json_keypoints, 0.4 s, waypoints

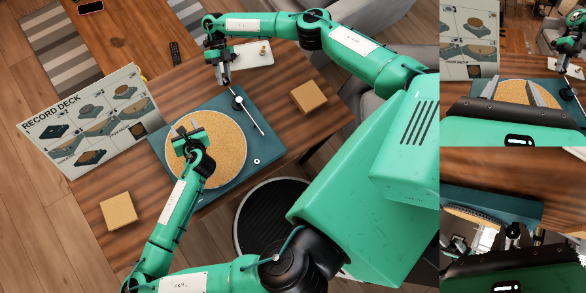R 608 -160 114, -66 46 -59, -24 -88 -41, 29. L 568 94 200, 75 -36 -55, -43 -90 0, 60. Base. Camera 216 309 1247, 19 -22 -96, -74 -67 0
{"right": {"points": [687.1, -215.2, 185.1, 613.6, -138.6, 124.1, 601.8, -181.7, 103.8]}, "left": {"points": [477.8, 138.1, 265.2, 551.1, 58.5, 199.8, 585.7, 130.3, 199.7]}, "base": [0.0, 0.0, 0.000]}

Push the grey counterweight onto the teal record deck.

{"right": {"points": [681.3, -214.6, 180.2, 606.2, -141.8, 118.1, 596.7, -176.4, 101.7]}, "left": {"points": [477.8, 138.2, 265.3, 551.1, 58.7, 199.7, 585.7, 130.5, 199.8]}}
